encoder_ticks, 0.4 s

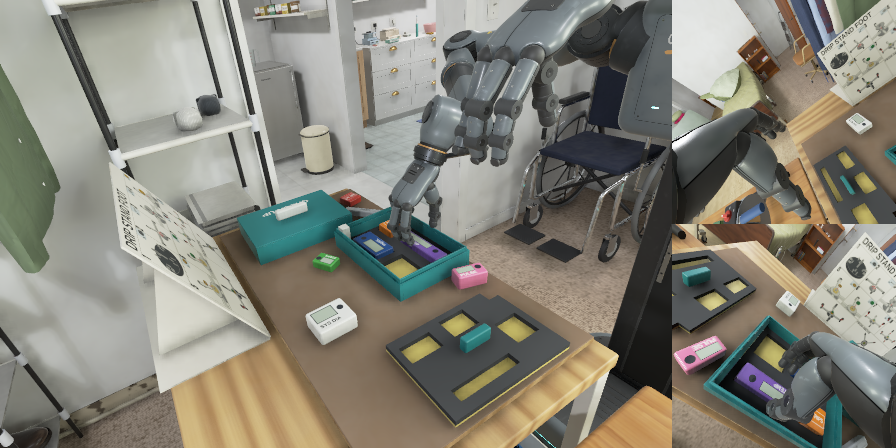R joints 24 84 -43 130 47 -62 63, 503 -275 900, -14 0 -99, 99 -3 -14, 51, tips 16 13 124, 27 81 125, 6 81 125, -13 41 66. L joints 104 47 -70 80 -102 83 -124, 606 -9 1187, 0 0 -100, -100 0 0, 96, tips 17 13 122, 29 -106 123, 6 -107 125, -18 -107 121. Torso joints 649. Camera 953 249 1330, -39 -77 -50, -85 51 -13
2320,3005,1559,3528,2588,1344,2760,51,16,13,124,27,81,125,6,81,125,-13,41,66,3232,2580,1248,2955,884,2994,640,96,17,13,122,29,-106,123,6,-107,125,-18,-107,121,649

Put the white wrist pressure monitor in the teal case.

2457,2868,1510,3382,2585,1301,2703,91,16,-7,124,29,100,125,6,101,124,-13,40,67,3232,2580,1248,2956,884,2994,640,96,17,13,122,29,-106,123,6,-107,125,-18,-107,121,649
